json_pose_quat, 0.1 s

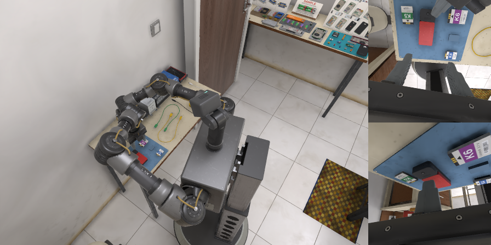R 549 -83 880, -38 49 -79, -66 -74 -14, 0. L 470 -47 1010, -1 0 -100, -42 -91 1, 62. Base. Camera -38 522 2158, 23 -55 -81, -94 -34 -3
{"right": {"position": [0.549, -0.083, 0.880], "rotation": [0.176, -0.891, 0.316, 0.275], "gripper": 0.000}, "left": {"position": [0.470, -0.047, 1.010], "rotation": [0.002, 0.976, -0.217, -0.002], "gripper": 0.062}, "base": [0.000, 0.000, 0.000]}

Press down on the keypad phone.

{"left": {"position": [0.472, -0.046, 0.996], "rotation": [0.002, 1.000, -0.017, -0.002]}}
